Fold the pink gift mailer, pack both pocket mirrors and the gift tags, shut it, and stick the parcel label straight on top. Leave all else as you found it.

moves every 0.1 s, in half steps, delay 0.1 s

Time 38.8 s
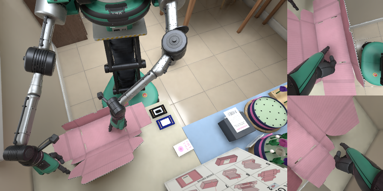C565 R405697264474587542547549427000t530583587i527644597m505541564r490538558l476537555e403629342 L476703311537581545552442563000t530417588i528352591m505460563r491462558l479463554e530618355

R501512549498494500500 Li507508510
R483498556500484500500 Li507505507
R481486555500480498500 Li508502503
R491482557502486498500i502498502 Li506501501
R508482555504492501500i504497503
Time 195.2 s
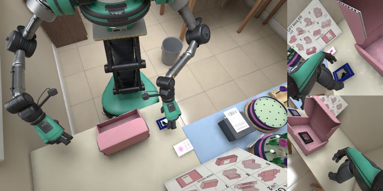C565 R415677283500600500569500427040t516519625i524574625m507574626r490540566l478539560e364638375 L531697306500600500462500592073t515497624i524410625m506409625r490460566l478461560e570648401

hold
L500526500e500500500
L502550500
L502556500
L500544500500502500500
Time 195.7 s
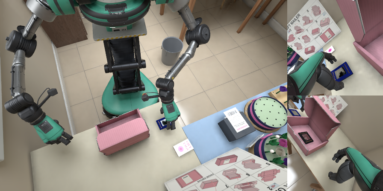C565 R415677283500600500569500427040t516519625i524574625m507574626r490540566l478539560e364638375 L532705306500600500462500592073t515497624i524410625m506409625r490460566l478461560e569649401

L500532502
L502522500
L500512500
hold
hold
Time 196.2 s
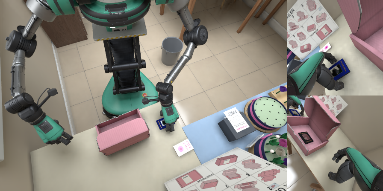C565 R415677283500600500569500427040t516519625i524574625m507574626r490540566l478539560e364638375 L532710306500600500463500593073t515497624i524410625m506409625r490460566l478461560e568650402

Lt500498500i500502500m500503501
Lt500492500i500508500m500509501
Lt500488500i500512500m500512500
Lt500489500i500512500m500512500
Lt500490500i500505500
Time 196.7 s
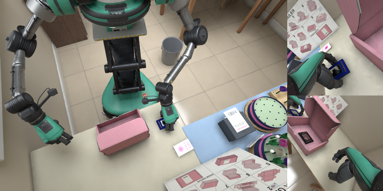C565 R415677283500600500569500427040t516519625i524574625m507574626r490540566l478539560e364638375 L532710306500600500463500593053t515488625i524421626m506420625r490460566l478461560e568651402

Lt500502500i500499500m500505500
Lt500497500i499503500m500502500l501500499
Lt500489499i499508499m500505499r500500498l501499498
Lt501480497i499510498m500508498r500500497l501500497
Lt501479497i499510499m500509498r500500497l501500497
L502500500t501478497i499511499m500510498r500500497
